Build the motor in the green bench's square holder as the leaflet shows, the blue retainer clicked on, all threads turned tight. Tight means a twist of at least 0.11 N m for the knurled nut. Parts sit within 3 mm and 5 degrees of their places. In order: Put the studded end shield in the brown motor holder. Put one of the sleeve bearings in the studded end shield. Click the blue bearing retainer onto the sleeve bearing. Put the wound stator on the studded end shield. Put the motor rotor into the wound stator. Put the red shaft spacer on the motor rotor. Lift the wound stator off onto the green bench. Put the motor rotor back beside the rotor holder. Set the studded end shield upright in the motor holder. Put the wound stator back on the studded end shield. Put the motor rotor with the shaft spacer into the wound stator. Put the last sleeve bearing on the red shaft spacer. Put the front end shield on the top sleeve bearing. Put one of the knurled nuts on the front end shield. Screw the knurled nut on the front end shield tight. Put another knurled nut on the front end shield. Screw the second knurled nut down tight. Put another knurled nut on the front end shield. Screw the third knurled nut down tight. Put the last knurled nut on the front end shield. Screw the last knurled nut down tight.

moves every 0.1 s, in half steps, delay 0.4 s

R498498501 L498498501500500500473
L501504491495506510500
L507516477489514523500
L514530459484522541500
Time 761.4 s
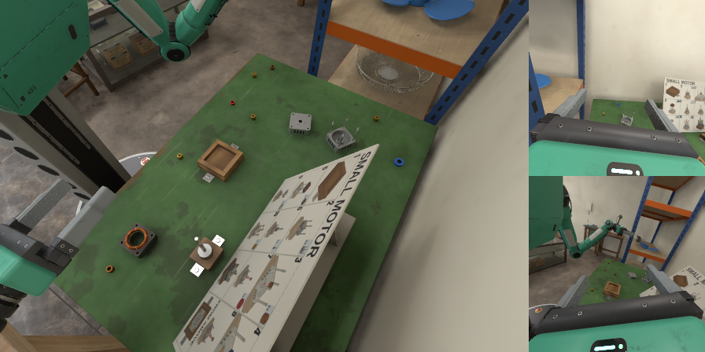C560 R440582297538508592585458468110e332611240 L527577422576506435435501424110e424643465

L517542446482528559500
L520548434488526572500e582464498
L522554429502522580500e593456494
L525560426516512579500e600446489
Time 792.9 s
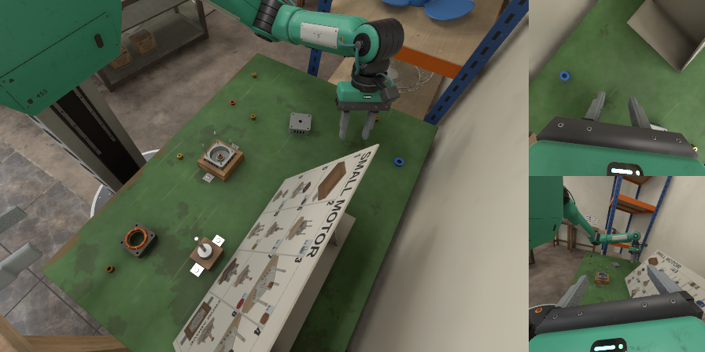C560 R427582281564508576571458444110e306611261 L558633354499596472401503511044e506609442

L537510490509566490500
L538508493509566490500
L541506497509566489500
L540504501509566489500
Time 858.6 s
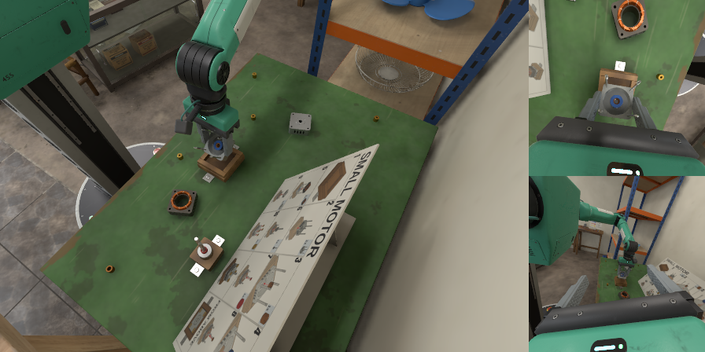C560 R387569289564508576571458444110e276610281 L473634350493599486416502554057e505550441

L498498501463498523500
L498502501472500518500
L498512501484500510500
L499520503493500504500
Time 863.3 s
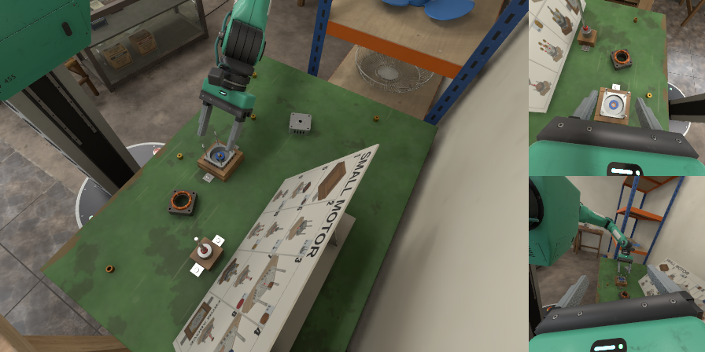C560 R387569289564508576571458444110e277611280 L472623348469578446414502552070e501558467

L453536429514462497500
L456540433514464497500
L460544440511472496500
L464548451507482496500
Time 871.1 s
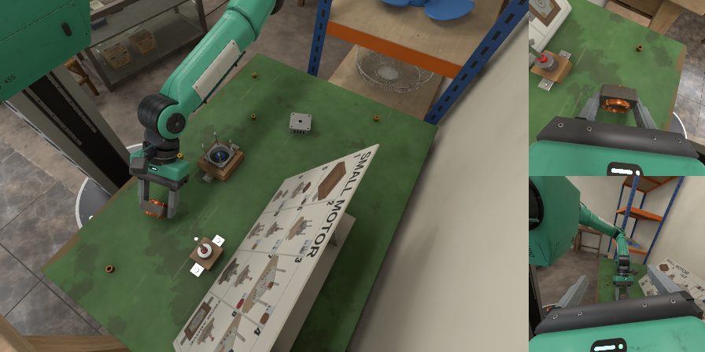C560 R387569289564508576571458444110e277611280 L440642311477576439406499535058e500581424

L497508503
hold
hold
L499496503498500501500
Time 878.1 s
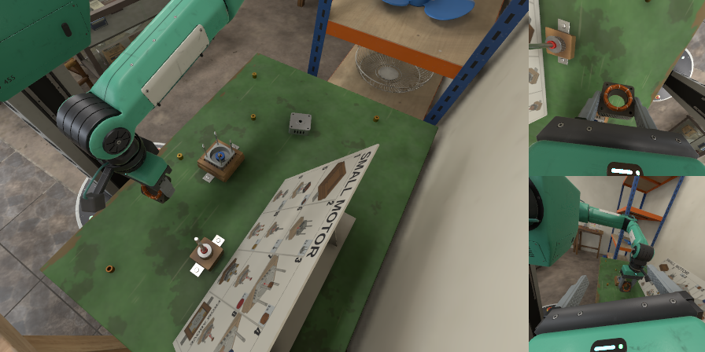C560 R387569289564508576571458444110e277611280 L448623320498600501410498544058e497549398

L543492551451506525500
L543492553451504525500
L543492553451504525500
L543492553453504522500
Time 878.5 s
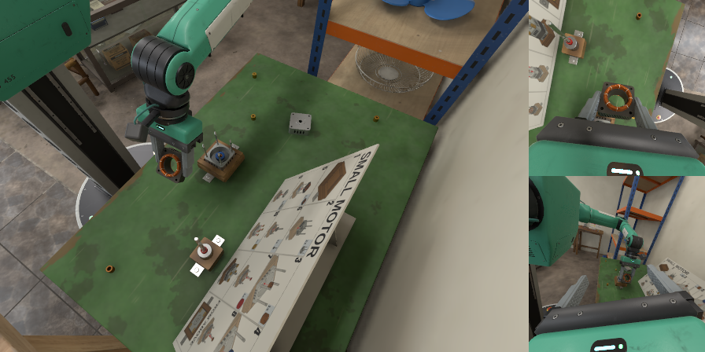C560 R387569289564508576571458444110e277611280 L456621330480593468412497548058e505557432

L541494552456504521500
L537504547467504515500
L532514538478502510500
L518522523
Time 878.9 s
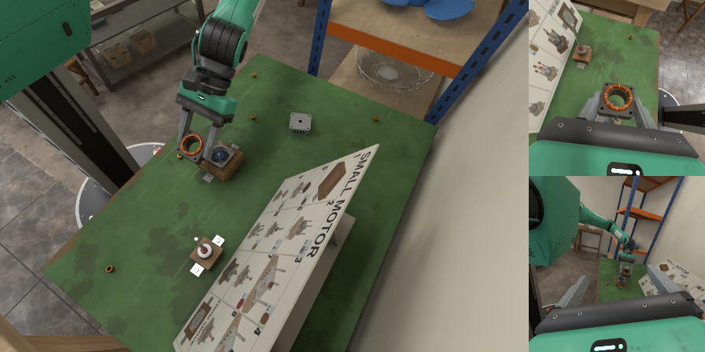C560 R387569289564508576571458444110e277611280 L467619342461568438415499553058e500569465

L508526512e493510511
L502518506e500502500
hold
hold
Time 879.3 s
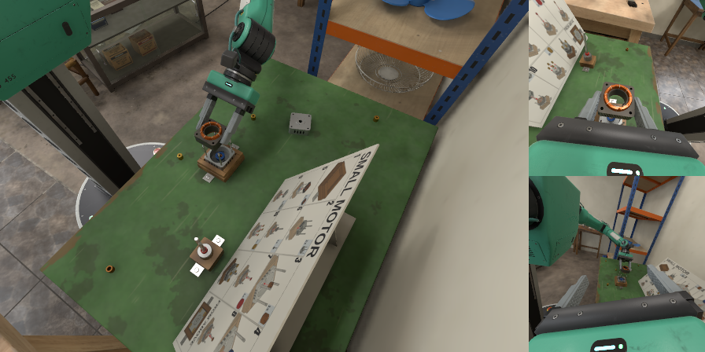C560 R387569289564508576571458444110e277611280 L472622348456557430416501554058e494576479

hold
hold
L498496501498500501500
hold
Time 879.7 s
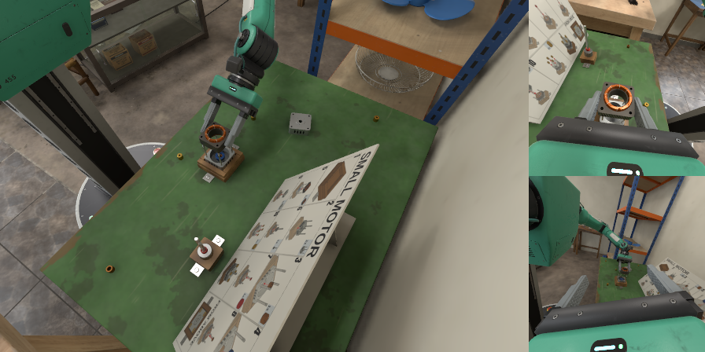C560 R387569289564508576571458444110e277611280 L473625349456557431416501554058e494576479

L496498501
hold
hold
hold
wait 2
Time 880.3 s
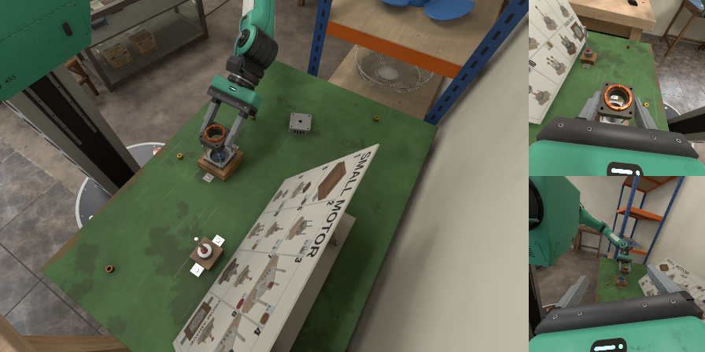C560 R387569289564508576571458444110e277611280 L473625348456557430416501554058e494576479

hold
L499498503
L498502501
L498508501
L499510503
L499508503
L499506503
L498508501500500500500
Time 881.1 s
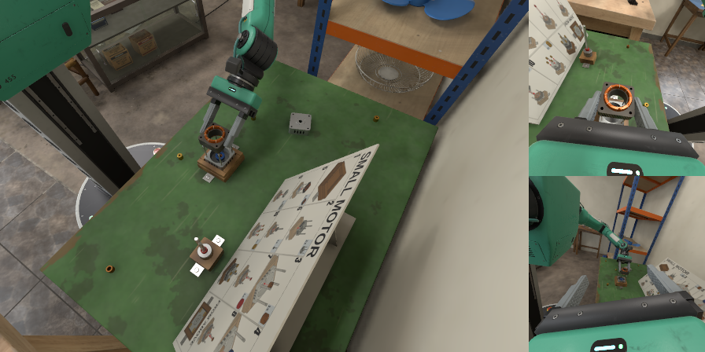C560 R387569289564508576571458444110e277611280 L472626348456557430416501554058e494577478

L499508503
L499508503
L499508503
L498508501
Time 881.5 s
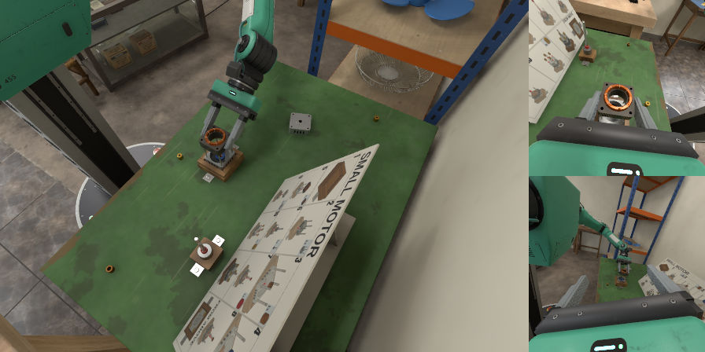C560 R387569289564508576571458444110e277611280 L472629348456557430416501554058e493578478

L498508501
L498508501
L499508503
L499508503
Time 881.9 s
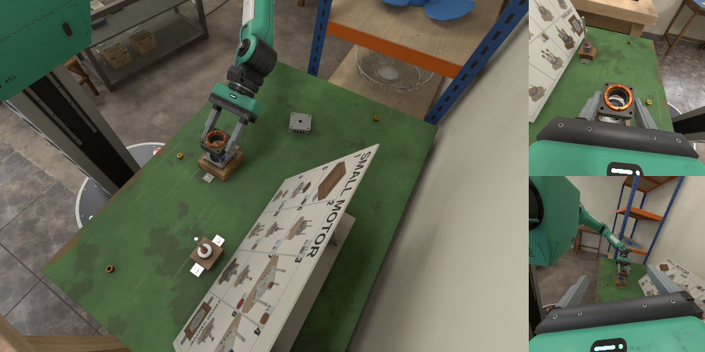C560 R387569289564508576571458444110e277611280 L472631348456557430416501554058e493579478

L499508503
L499508503
L499508503
L498508501
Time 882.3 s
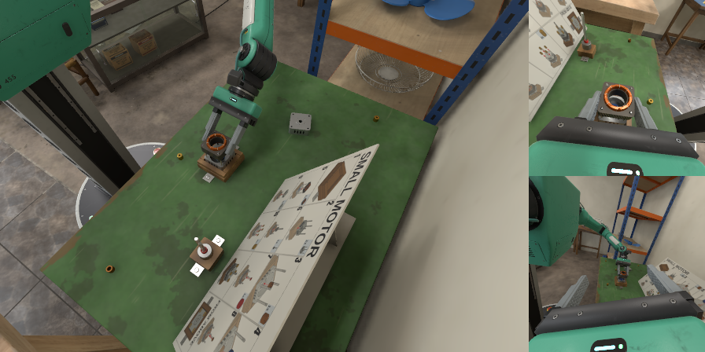C560 R387569289564508576571458444110e277611280 L472633348456557430416501554058e493580478

L498508501
L499508503
L501508502
L501508502
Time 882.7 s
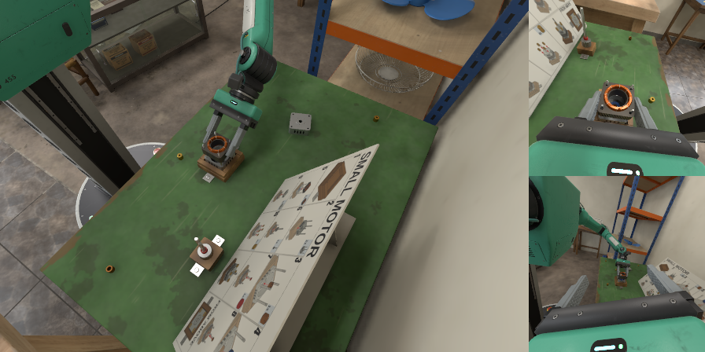C560 R387569289564508576571458444110e277611280 L472636348456557430416501554058e493582477

L499508503
L499508503
L499508503
L499504503
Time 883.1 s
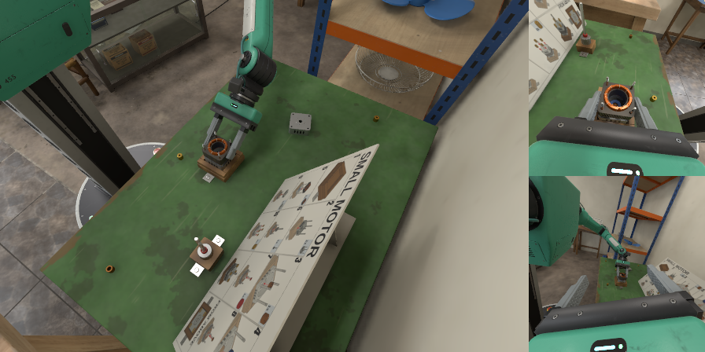C560 R387569289564508576571458444110e277611280 L472638348456557430416501554058e492583477

hold
L498504501
hold
hold
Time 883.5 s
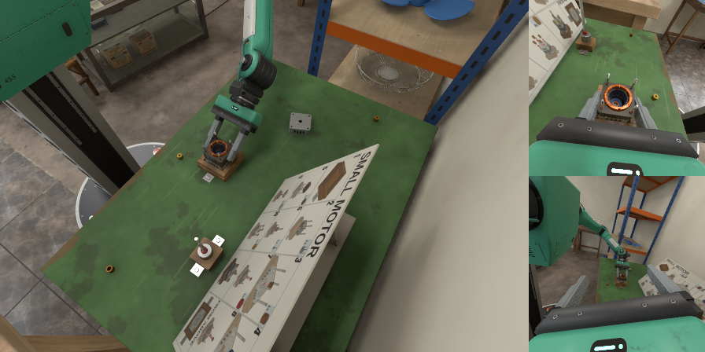C560 R387569289564508576571458444110e277611280 L472639348456556430416500554058e492584477

L499498503
hold
hold
L498498501500500500500
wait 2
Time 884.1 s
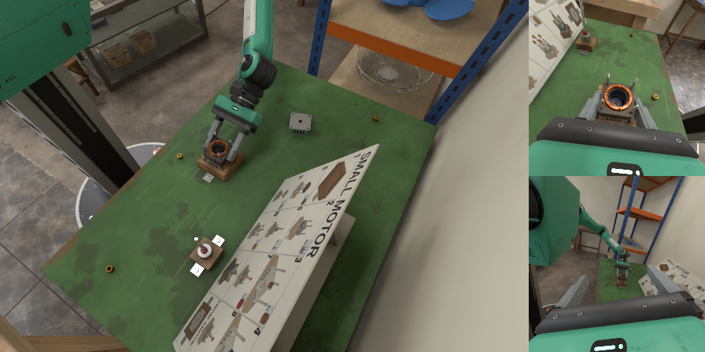C560 R387569289564508576571458444110e277611280 L472639348456557430416500554058e492584477

L498500501499500498512
hold
hold
hold
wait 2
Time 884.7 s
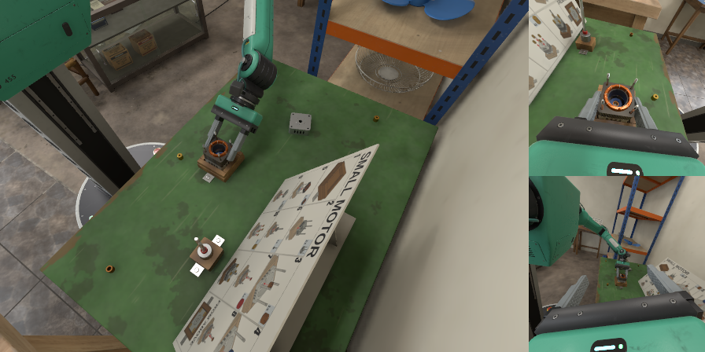C560 R387569289564508576571458444110e277611280 L472640348456557431416500554070e492584477

L499474503
L499450503
L498432501
L497428499
L500428487504496499500
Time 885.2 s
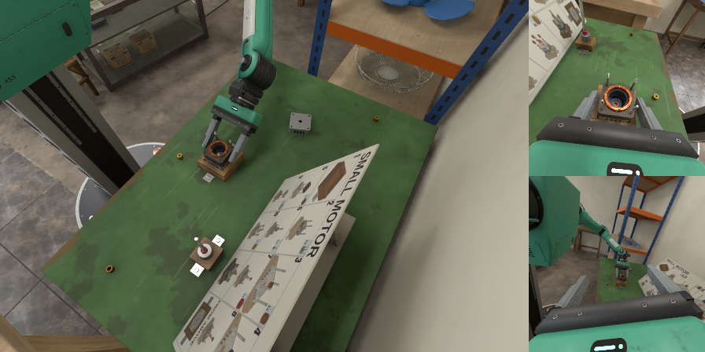C560 R387569289564508576571458444110e277611280 L472638348456557430416500554070e492583477

L500434470508490497500
L499450441513482495500
L496468415520476495464e544456405
L497478399521474495500e544452381
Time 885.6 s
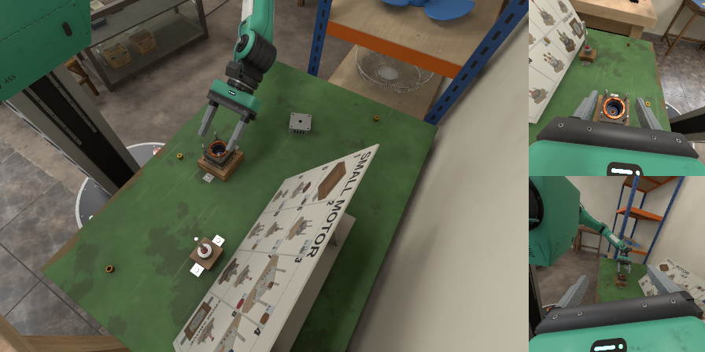C560 R387569289564508576571458444110e277611280 L472624347457558431415500553070e494577478

L497482398523474492500e536456369
L496486400523472492500e525464369
L498486401521472493500e514470368
L498486401521472493500e504466361
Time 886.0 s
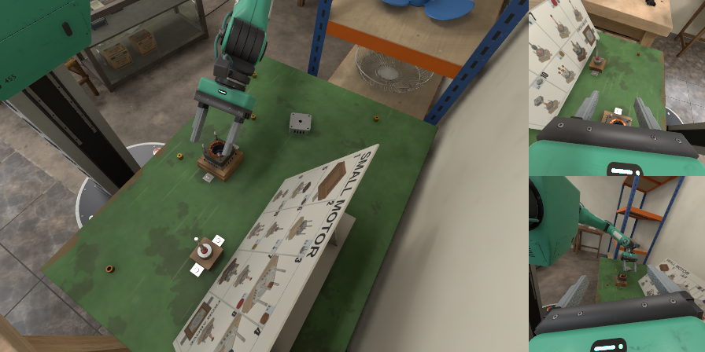C560 R387569289564508576571458444110e277611280 L472616331470567433408498539044e502568460

L498488401521472493500
L496490402521474493500
L496496406520476495500
L496514425511484496500
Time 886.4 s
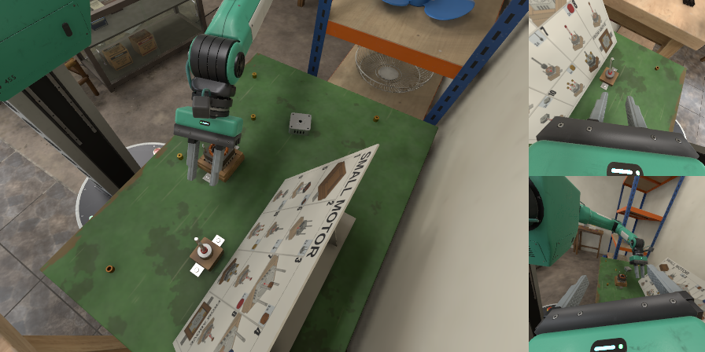C560 R387569289564508576571458444110e277611280 L471614310486579440402498520034e505560433

L496532451
L499540479
L501532496
L499520503500500500500
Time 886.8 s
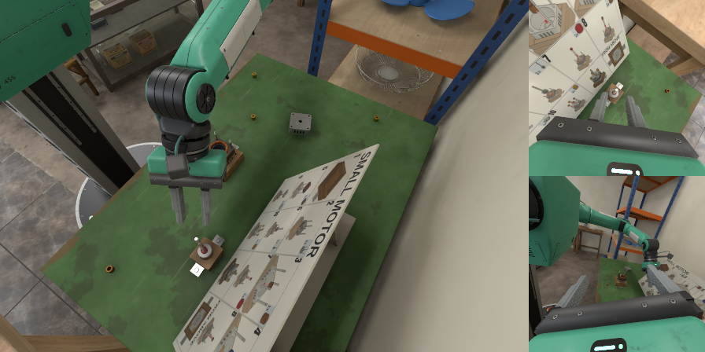C560 R387570289564507576571458444110e277611280 L470615289499586449400501504034e500556407

hold
hold
hold
hold
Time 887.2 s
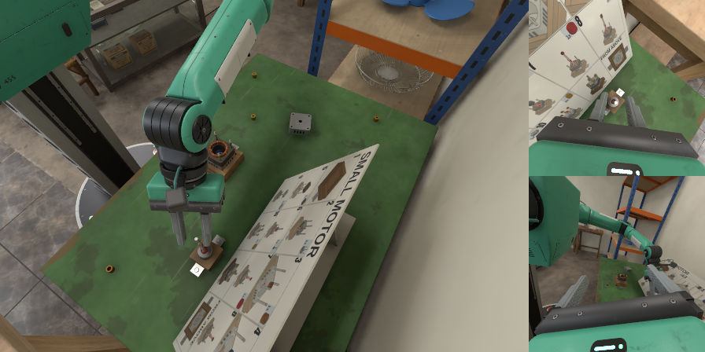C560 R387569289564508576572458444110e277611280 L470620287499586449400501504034e499560404

hold
L501498504
L502498506
hold
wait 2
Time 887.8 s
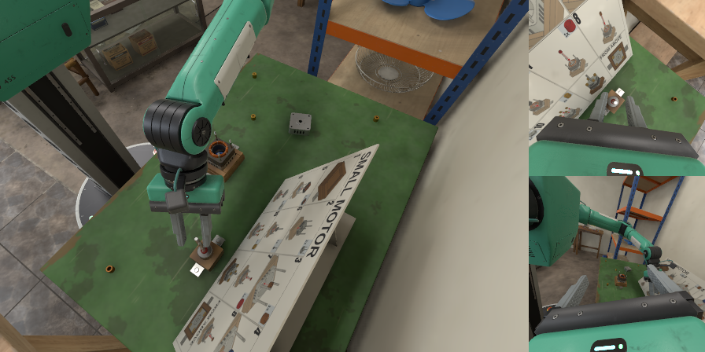C560 R387569289564508576571458444110e277611280 L470621287499586450400501504034e499560404

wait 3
L499516503
L499534503
L499538503
L499528503
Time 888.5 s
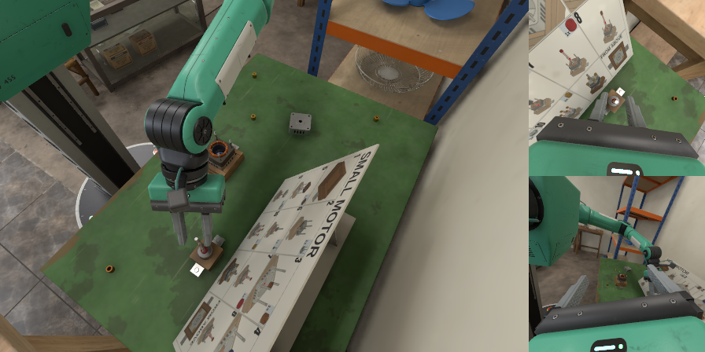C560 R387569289564508576571458444110e277611280 L471621288499586450400501504034e499560404

L499514503
hold
hold
L499498503499500498466
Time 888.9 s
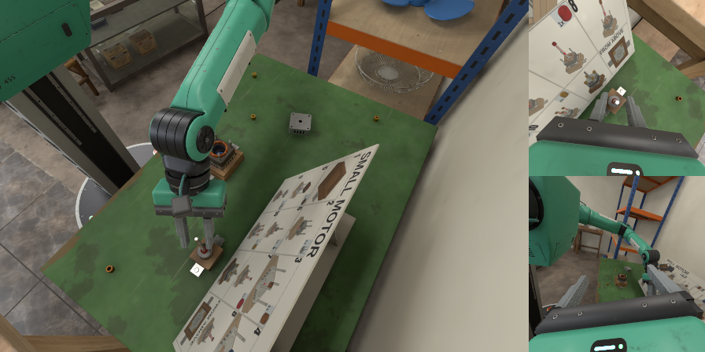C560 R387569289564508576571458444110e277611280 L471627287499586450400501504034e498564404

hold
hold
hold
hold
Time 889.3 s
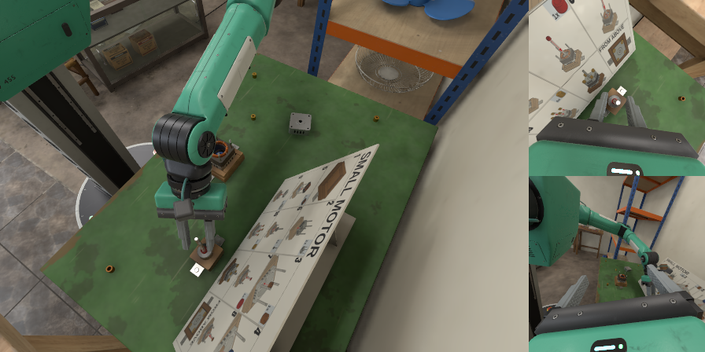C560 R387569289564508576571458444110e277611280 L470628288499586449400501504021e498565404

hold
L499476503e502482499
L500454506498498501500
L501440529498490501500
L502444556500478500500
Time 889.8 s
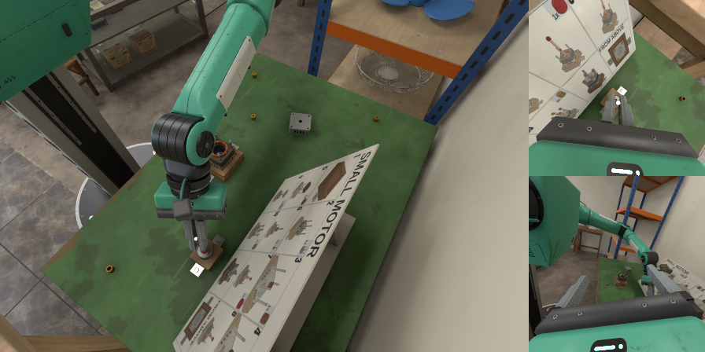C560 R387569289564508576571458444110e277611280 L470628288500586449400502504007e498565404

L506448585500468500500
L505452602501464502500
L506456610501462502500e518468578
L504458613500460500500
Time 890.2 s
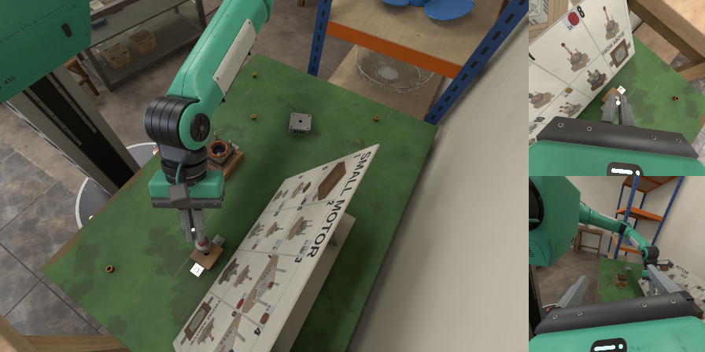C560 R387569289564508576571458444110e277611280 L471618293503586449400502496007e500558408

L505460614500460500500
L506460616500460500500
L506462616501460502500
L503468615501462502500e499478578
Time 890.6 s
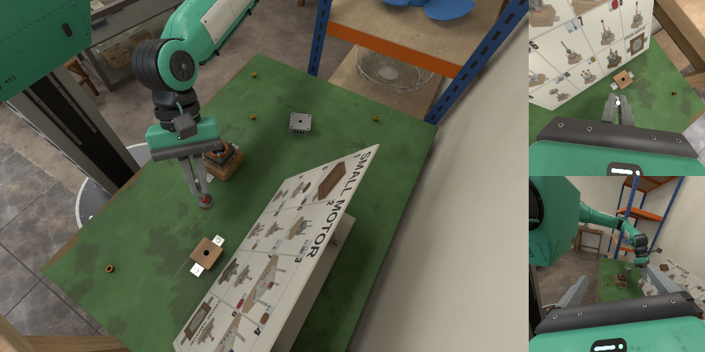C560 R387569289564508576571458444110e277611280 L472609314516586451405501470007e504552425

Re500496500 L503492601502472499500
L501516578502486499500
L499546547
L501554516500498500500e499528511
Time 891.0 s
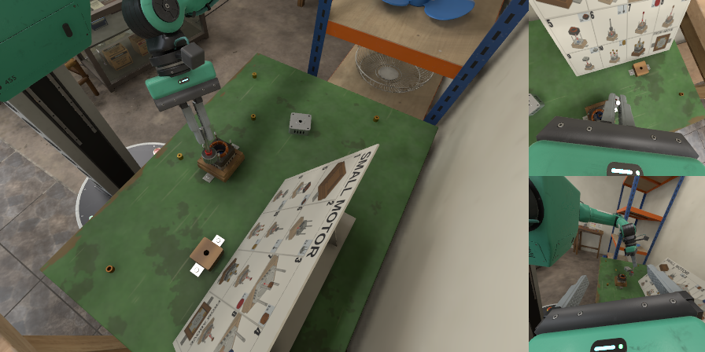C560 R387569289564508576571458444110e277611280 L474602338528586457417500445007e505549442

L497556503
L496542501
L497522503
hold
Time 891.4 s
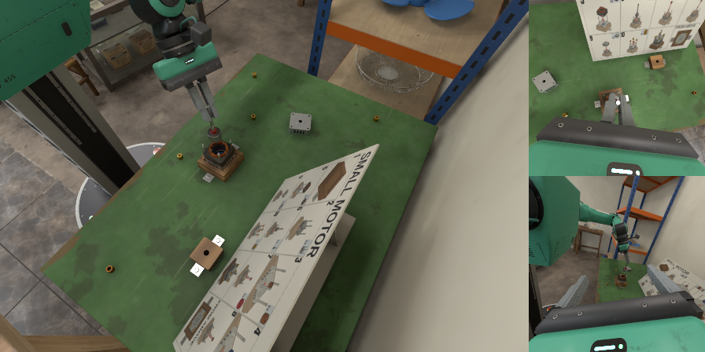C560 R387569289564508576571458444110e277611280 L474609348531586459421500439007e505553450

hold
hold
hold
hold
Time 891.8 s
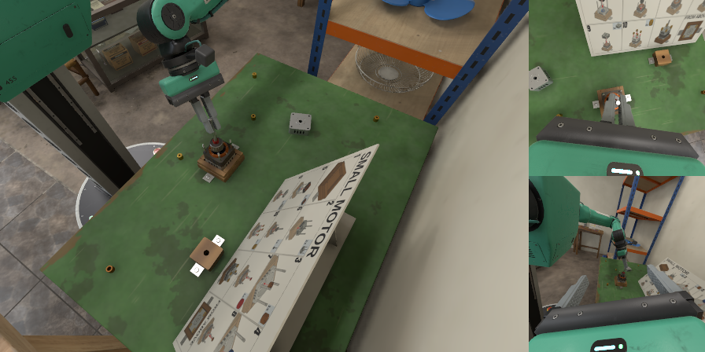C560 R387569289564508576571458444110e277611280 L474616348531586460421500439007e505556449

hold
L500498500
hold
hold
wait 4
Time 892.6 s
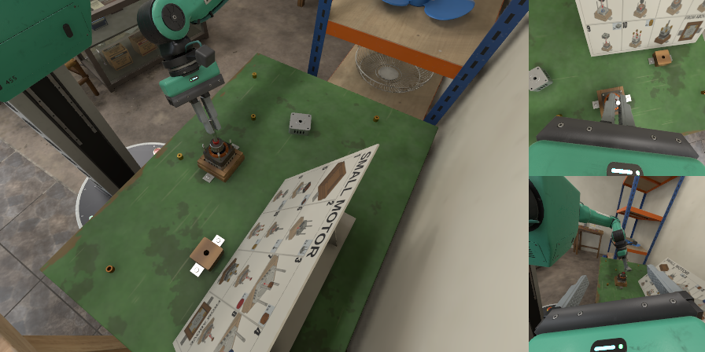C560 R387569289564508576571458444110e277611280 L474616348531586460421500439007e505556449

L499500504
L500504506
L500508506
L499508504
L499508503
L499510503
L499510503
L499510503
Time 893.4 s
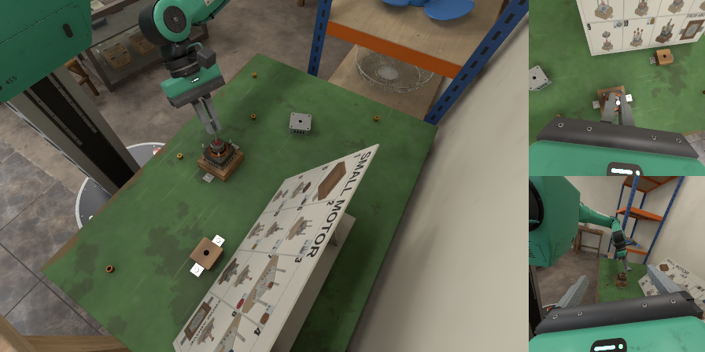C560 R387569289564508576571458444110e277611280 L474618348531586459421500439007e504557450

L499510503
L499510503
L499510503
L499510503
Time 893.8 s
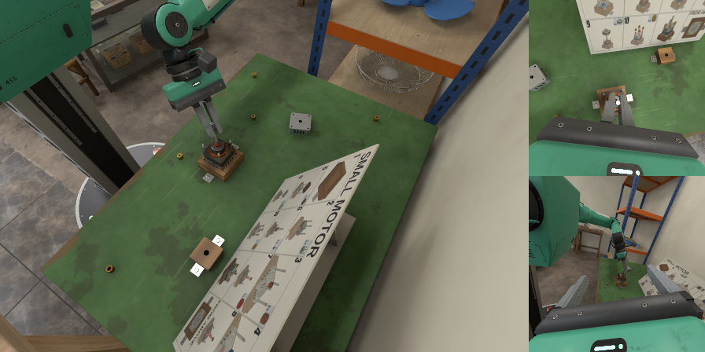C560 R387569289564508576571458444110e277611280 L474620348531586459421500439007e504559450

L499510503
L499510503e499502498
L499506503e499500498
Le499500498
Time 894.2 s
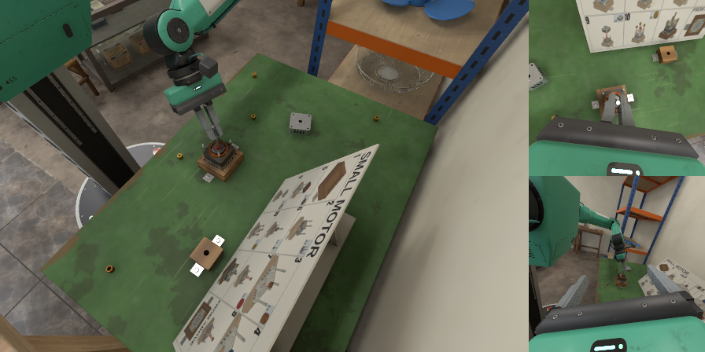C560 R387569289564508576571458444110e277611280 L474623348531586459421500439007e504561450

hold
hold
hold
L499500503501500502517
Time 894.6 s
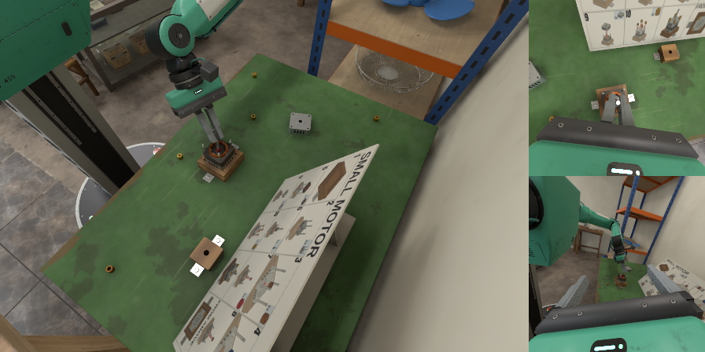C560 R387569289564508576571458444110e277611280 L474624348531586459421500439007e504561449

hold
L499498503500500500500
L499498503
hold
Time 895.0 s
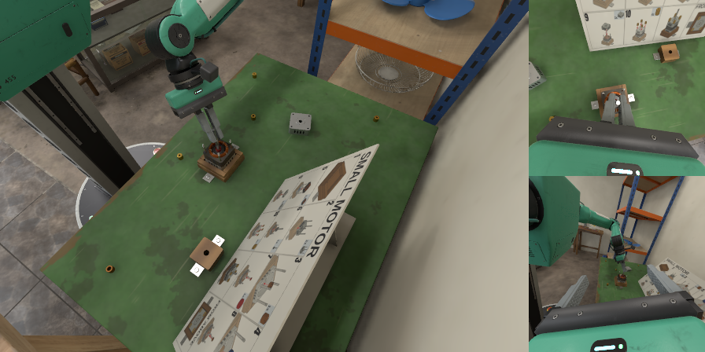C560 R387569289564508576571458444110e277611280 L474624348531586460421500439024e504561449

hold
L499474503
L499448503
L498428501e503456503
L494426496500502500500e502452493
L474452467500508500500e507468458
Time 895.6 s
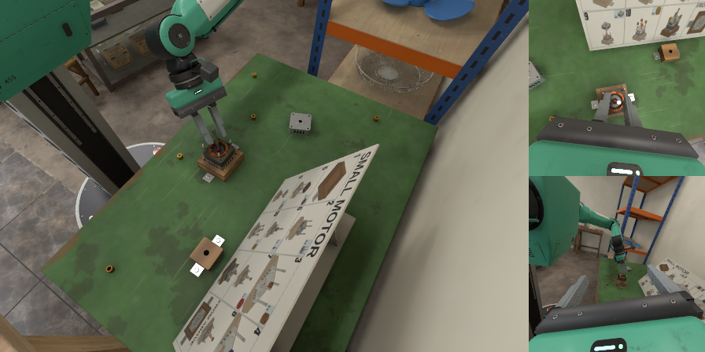C560 R387569289564508576571458444110e277611280 L474624348531586460421500439024e504561450

L451488436500516500510e505494416
L436516416500518500500e502512389
L432524413500520500500e495520386
L431530416500520500500e490524391
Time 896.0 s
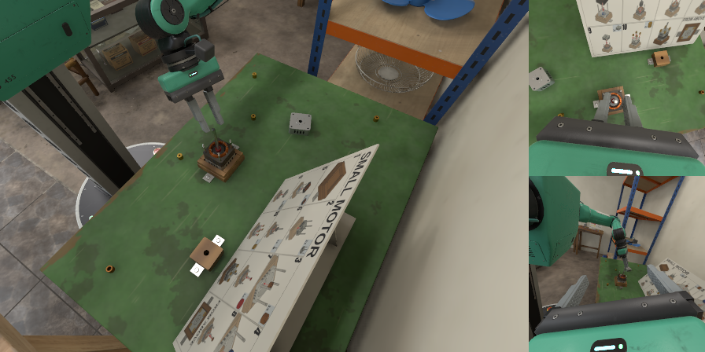C560 R387569289564508576571458444110e277611280 L473610347531586459420500440024e505552447

L432532418500520500500e483528394
L432534418500520500500e478528398
L433534415498520501500e473526403
L433534415498520501500e468526407
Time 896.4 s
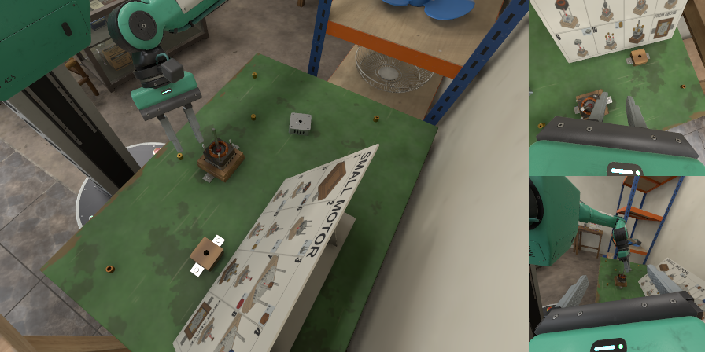C560 R387570289564508576571458444110e277611280 L460613330525586456413501451034e504555424

L434534417498520501500e463526411
L432532418500520500500
L432534418500520500500
L434536417498520501500
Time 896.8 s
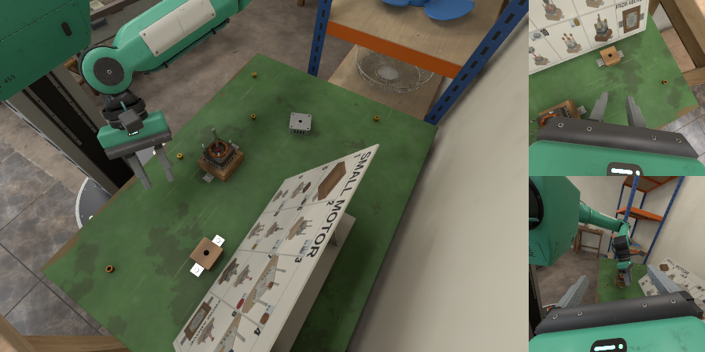C560 R387569289564508576571458444110e277611280 L444622310518587453406501466034e498561403

L437540420498520501500e447528425
L445544432498514501500e448526433
L454546446498508501500
L472544467
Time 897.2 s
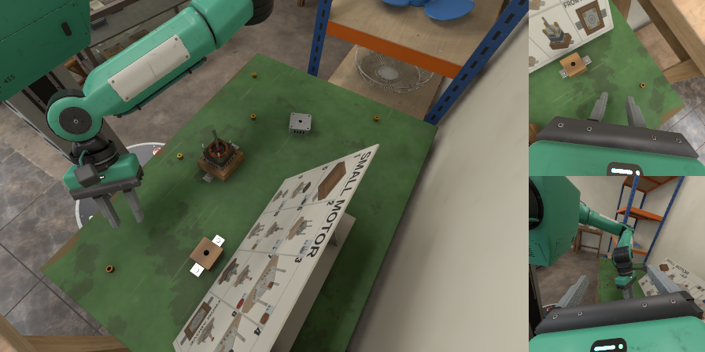C560 R387569289564508576571458444110e277611280 L432628294512587452402501478034e488567385

L489536487
L499520498
L501506502
hold
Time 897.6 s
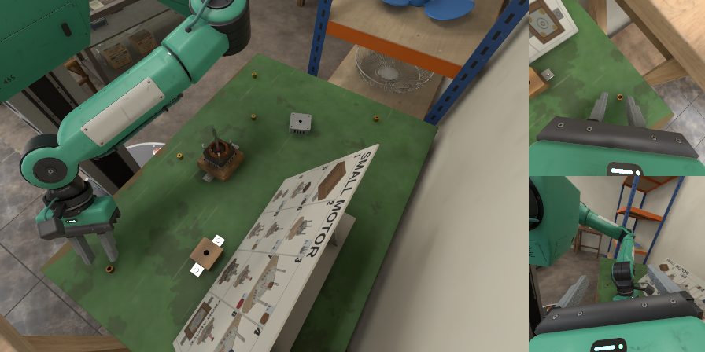C560 R387569289564508576571458444110e277611280 L420639280507587451401501487034e479573374

hold
hold
hold
hold
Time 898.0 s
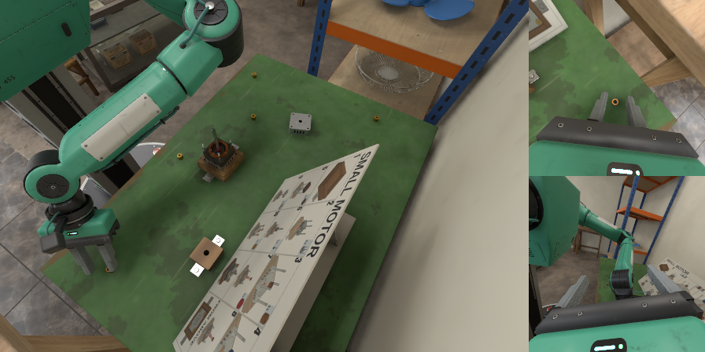C560 R387569289564508576571458444110e277611280 L420642279507586450401500487034e478575374

L499518504502500499500
L499538504
L499540503501500497500
L499528503
L499516503
hold
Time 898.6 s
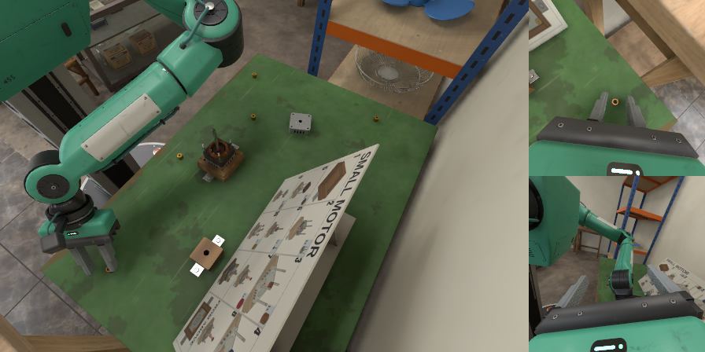C560 R387569289564508576571458444110e277611280 L420645280507587451401501487034e477577374

hold
L499500503500500500466
hold
hold
